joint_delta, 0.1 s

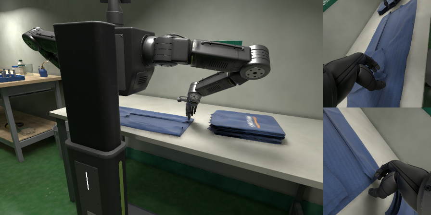R joints 80 77 -123 136 10 -42 74, 372 -223 64, 6 2 -100, 92 38 7, 34, tips 12 16 105, 18 62 105, 3 62 105, -11 63 102, -24 64 91. L joints 15 105 -72 141 -1 -14 63, 257 294 70, 0 0 -100, -77 64 0, 34, tips 12 -16 105, 18 -62 105, 4 -63 105, -10 -63 102, -23 -65 92. Torso joints 752. Base. Camera -555 -472 408, 87 39 -30, 41 -91 1

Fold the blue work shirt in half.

R507445515472529496500499t500500500r500499500l500500500 L500500500501500499500501t500500500m500500500r500501500l500500500 B491496488
